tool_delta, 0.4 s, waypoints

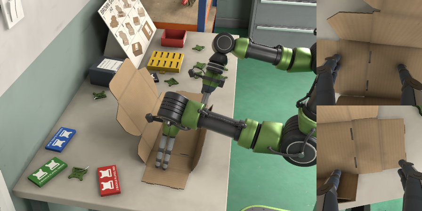R 156 831 1125, -18 98 12, 27 -7 96, 126, tips 0 -76 145, 12 74 146, -12 74 147. L 19 852 905, -15 99 2, 25 2 97, 126, tips 0 76 145, 12 -74 147, -12 -75 146. Base. Camera 868, -1 60 80, 100 1 0

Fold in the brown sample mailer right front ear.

R524560502498497499500t500501499i500500500m500500500 L495499515500499500492t500492504m500519506 B500500500
